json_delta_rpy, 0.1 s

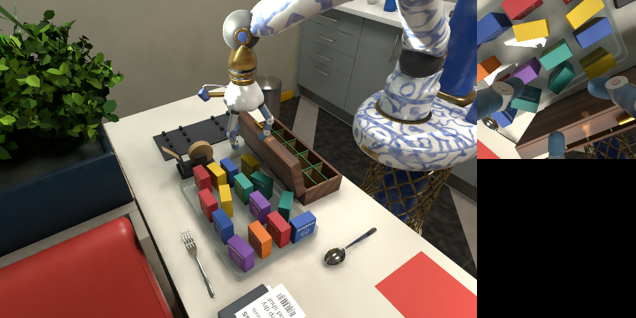R 581 -86 234, 1 0 -100, -88 -47 -1, 68, tips 0 -42 146, 36 21 147, -36 21 147. Base. Camera 884 426 674, -36 -66 -66, -86 51 -4

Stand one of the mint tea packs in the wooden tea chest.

{"arm": {"position": {"x": 0.5, "y": 0.2, "z": -22.8}, "rotation": {"roll": 0.0, "pitch": 0.2, "yaw": -5.7}}}
